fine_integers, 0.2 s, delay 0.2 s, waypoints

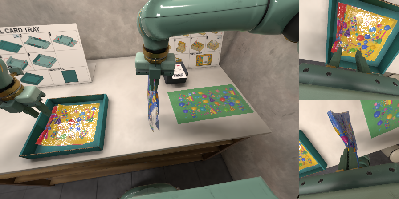R 461 -67 976, 0 0 -100, -17 -99 0, 2. L 449 355 906, 0 0 -100, -2 -100 0, 36. Base. Head -8 53. Camera 170 -10 1292, 60 -8 -80, -14 -99 0
46097,-6670,97648,31296,-2705,-38,176,44937,35515,90612,-31407,348,2,3576,0,0,0,-1385,9242

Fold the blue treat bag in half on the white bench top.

46604,-10275,97148,31097,-3858,-94,228,44870,35466,90635,-31380,475,9,3576,-1,-51,-1,-1399,9243
